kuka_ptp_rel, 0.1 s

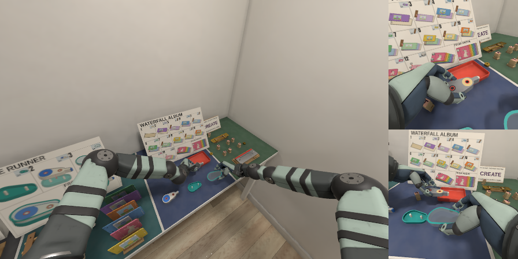R joints 93 41 45 89 -9 -11 -35, 544 -99 79, -20 68 -71, 96 28 0, 25, tips 13 10 105, 12 57 105, 5 37 53, -8 36 47. L joints 92 20 54 94 24 44 16, 592 26 68, 31 -58 -75, -86 -51 3, 21, tips 13 -15 104, 13 -60 105, 5 -37 56, -8 -35 49. Torso joints 764. Base. Camera 141 3 706, 78 4 -63, 5 -100 0

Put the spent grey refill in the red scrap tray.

R: GRIP(10.2)
L: PTP_REL {A1 -0.63, A2 -1.54, A3 0.24, A4 -4.88, A5 -0.64, A6 -3.05, A7 -0.42}
L: GRIP(6.1)
L: SET_thumb({thumb_x 0.0, thumb_y -1.0, thumb_z -0.5})
L: SET_index({index_x 0.5, index_y 2.6, index_z -0.6})
L: SET_middle({middle_x 0.0, middle_y -0.5, middle_z -1.4})
